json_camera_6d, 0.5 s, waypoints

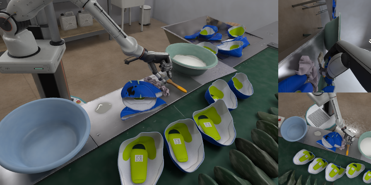R 164 -84 1065, 53 84 10, 67 -49 56, 19, tips 19 36 177, 22 89 178, 9 63 91, -14 59 81, -31 59 73. Camera 1447, 6 -77 -64
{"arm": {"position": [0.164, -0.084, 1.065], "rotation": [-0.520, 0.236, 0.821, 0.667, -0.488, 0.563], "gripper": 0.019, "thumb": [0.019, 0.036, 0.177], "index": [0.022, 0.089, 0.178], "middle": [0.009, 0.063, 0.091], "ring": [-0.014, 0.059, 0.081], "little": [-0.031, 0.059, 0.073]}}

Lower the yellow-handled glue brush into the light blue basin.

{"arm": {"position": [0.130, -0.161, 0.954], "rotation": [-0.509, 0.214, 0.834, 0.688, -0.481, 0.544], "gripper": 0.004, "thumb": [0.023, 0.063, 0.169], "index": [0.026, 0.065, 0.169], "middle": [0.009, 0.063, 0.089], "ring": [-0.015, 0.060, 0.080], "little": [-0.031, 0.060, 0.072]}}
